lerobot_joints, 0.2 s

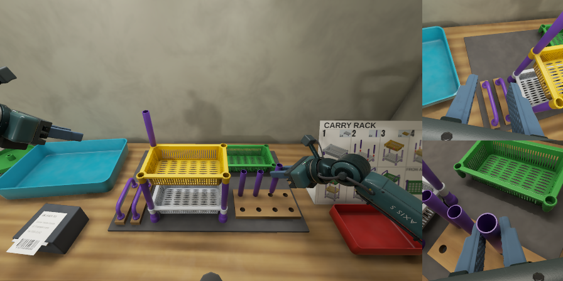R joints 27 54 -33 108 -116 50 -7, 529 -216 921, 58 48 -65, 64 -77 0, 19. L joints 60 89 -47 119 -89 55 7, 476 343 1108, 67 -31 -68, -42 -91 0, 37. Torso joints 408. Base. Head 0 36. Camera 117 0 1352, 81 0 -59, 0 -100 0
{"right_j1.pos": 27.1, "right_j2.pos": 53.7, "right_j3.pos": -33.1, "right_j4.pos": 108.5, "right_j5.pos": -115.7, "right_j6.pos": 50.0, "right_j7.pos": -6.6, "right_grip.pos": 17, "left_j1.pos": 60.1, "left_j2.pos": 88.8, "left_j3.pos": -46.7, "left_j4.pos": 119.1, "left_j5.pos": -89.4, "left_j6.pos": 54.9, "left_j7.pos": 7.1, "left_grip.pos": 33, "t1.pos": 408.3, "forward.pos": 0.0, "left.pos": 0.0, "turn_left.pos": 0.0, "pan.pos": 0.0, "tilt.pos": 36.2}

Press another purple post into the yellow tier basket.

{"right_j1.pos": 31.8, "right_j2.pos": 54.6, "right_j3.pos": -31.7, "right_j4.pos": 111.2, "right_j5.pos": -113.6, "right_j6.pos": 55.7, "right_j7.pos": -3.7, "right_grip.pos": 9, "left_j1.pos": 60.1, "left_j2.pos": 88.8, "left_j3.pos": -46.7, "left_j4.pos": 119.1, "left_j5.pos": -89.4, "left_j6.pos": 54.9, "left_j7.pos": 7.1, "left_grip.pos": 33, "t1.pos": 408.3, "forward.pos": -0.1, "left.pos": -0.1, "turn_left.pos": 0.0, "pan.pos": 0.1, "tilt.pos": 36.2}
